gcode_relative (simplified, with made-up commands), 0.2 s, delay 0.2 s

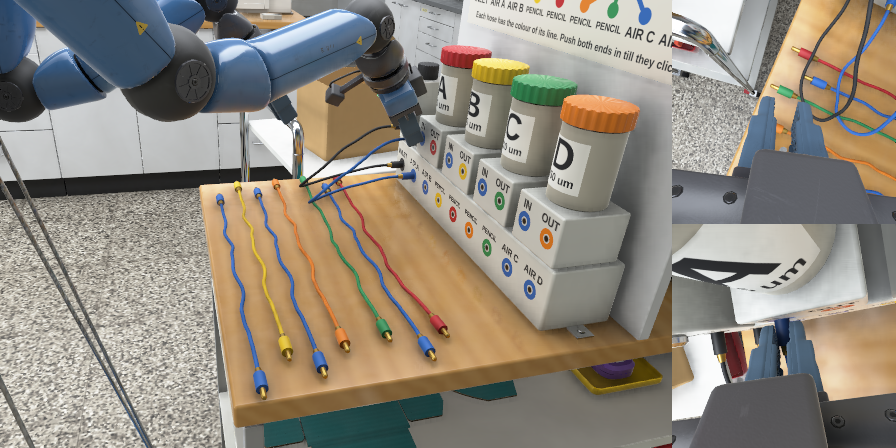R 665 144 126, 51 28 -81, -1 -94 -33, 11. L 468 247 139, 51 13 -85, 24 -97 0, 17. Base. Camera 285 -693 415, 26 85 -46, 96 -27 5

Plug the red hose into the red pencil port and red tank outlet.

T1 G91 G1 X-8.8 Y-0.5 Z4.7 A0.0 B0.0 C0.0 S26.0
M100 (base) -0.3 -0.2 0.0
